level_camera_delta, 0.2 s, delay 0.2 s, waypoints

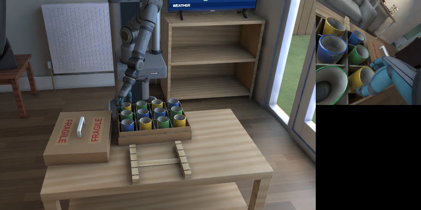R -160 720 1245, 1 100 -1, -59 0 -81, 47, tips 12 6 105, 18 67 105, 3 66 105. Base. Camera 1256, 0 49 87, 100 0 0

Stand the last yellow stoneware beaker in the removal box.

R500502501501499500506t500497500i500502500m500504500 B500499500
